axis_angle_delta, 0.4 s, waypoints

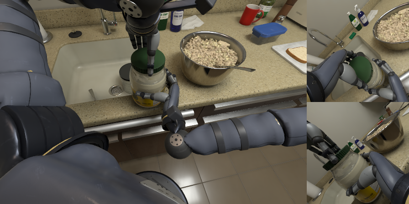R 375 220 1009, 19 98 -10, 98 -18 11, 96, tips 17 -19 120, 22 111 122, 4 108 124, -12 106 122, -28 100 105. L 381 233 1096, 0 1 -100, -79 -61 -1, 93, tips 14 10 124, 21 -98 125, 4 -99 125, -12 -94 121, -26 -88 109. Camera 110 41 1345, 48 31 -82, 55 -83 0

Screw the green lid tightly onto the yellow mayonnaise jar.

right position: 0.1 -0.2 0.0; rotation: 0.06 0.08 -0.99 0.7; thumb: -0.1 3.1 0.5; index: -0.1 -2.5 0.6; middle: 0.0 -1.2 0.2; ring: 0.0 -0.4 0.0; little: 0.0 -0.1 0.1
left position: 0.1 -0.2 0.0; rotation: -0.77 -0.09 0.63 0.7; gripper: 3.5; thumb: 0.4 -3.1 0.4; index: -0.1 1.9 0.1; middle: 0.0 1.1 0.1; ring: 0.0 0.4 0.0; little: -0.1 -0.3 -0.1
